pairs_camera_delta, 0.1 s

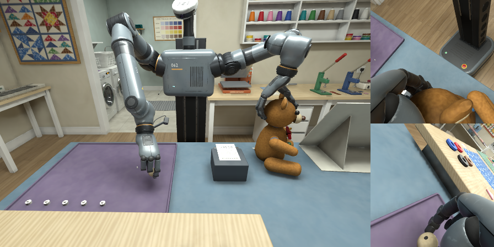R -120 171 639, -11 92 37, 36 38 -85, 15, tips 17 24 123, 25 66 124, 6 45 64, -14 43 57. L 357 -54 694, 43 85 29, 85 -28 -44, 96, tips 17 14 121, 29 -103 124, 6 -106 124, -17 -98 121. Base. Camera 469, -2 -91 -42

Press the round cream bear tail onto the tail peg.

R: position x=-3 y=+1 z=+0 rotation rx=-1.3 ry=-1.2 rz=+8.7 grip=-15 thumb thumb_x=+2 thumb_y=+11 thumb_z=-2 index index_x=-1 index_y=-11 index_z=-3 middle middle_x=+0 middle_y=+0 middle_z=-1 ring ring_x=+0 ring_y=+0 ring_z=+0 | L: position x=+0 y=-1 z=+0 grip=-9 thumb thumb_x=+1 thumb_y=-47 thumb_z=+1 index index_x=-4 index_y=+38 index_z=+1 middle middle_x=-2 middle_y=+26 middle_z=+0 ring ring_x=+3 ring_y=+8 ring_z=+1
